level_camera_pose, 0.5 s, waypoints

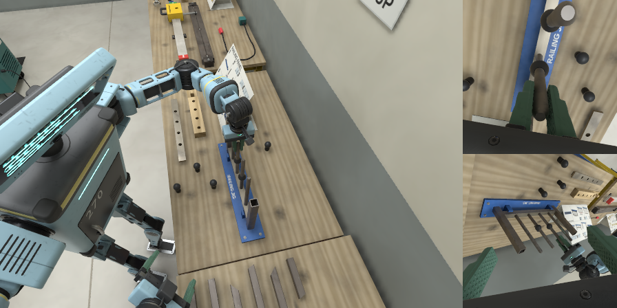R -145 707 131, 13 65 75, -76 -42 49, 110. L 30 833 609, 1 100 -3, -97 0 -22, 16. Base. Camera 1088, 0 82 57, 100 0 0
R464677283513565575424458549110 L507708402501600497403500478016 B500500500

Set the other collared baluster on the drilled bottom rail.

L508710402502600497403501478000
